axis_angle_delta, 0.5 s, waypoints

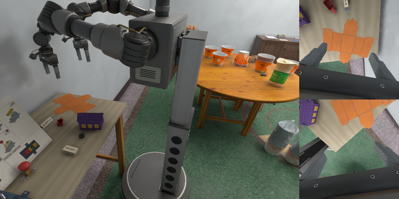R 575 -68 313, -17 9 -98, 89 -41 -19, 110. L 665 119 266, 0 0 -100, 97 -25 0, 97. Base. Camera -178 820 712, 26 -80 -54, -94 -33 4

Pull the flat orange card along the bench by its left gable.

right position: 0.1 0.0 -12.2; rotation: 0.27 -0.95 -0.17 0.1
left position: 0.0 0.0 -12.2
